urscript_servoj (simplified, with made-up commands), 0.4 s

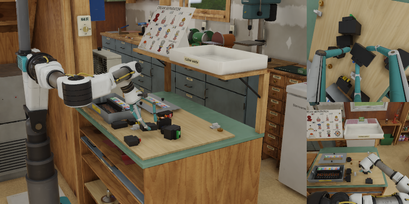R joints 99 92 -95 129 -110 71 47, 455 -371 945, 47 -6 -88, -88 11 -47, 57, tips 0 -32 199, 32 17 200, -32 17 200. Torso joints 332. Base. Camera -300 -1802 1558, 46 84 -30, 88 -48 -1
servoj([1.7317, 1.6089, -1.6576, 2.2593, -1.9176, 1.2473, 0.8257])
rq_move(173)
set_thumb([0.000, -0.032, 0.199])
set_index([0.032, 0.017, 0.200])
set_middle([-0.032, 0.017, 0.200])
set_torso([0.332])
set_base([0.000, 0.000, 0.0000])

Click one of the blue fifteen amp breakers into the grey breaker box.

servoj([1.6609, 1.6025, -1.7031, 2.2541, -1.9985, 1.1640, 0.8614])
rq_move(194)
set_thumb([0.000, -0.033, 0.200])
set_index([0.005, 0.011, 0.194])
set_middle([-0.006, 0.012, 0.194])
set_base([0.000, 0.000, -0.0003])
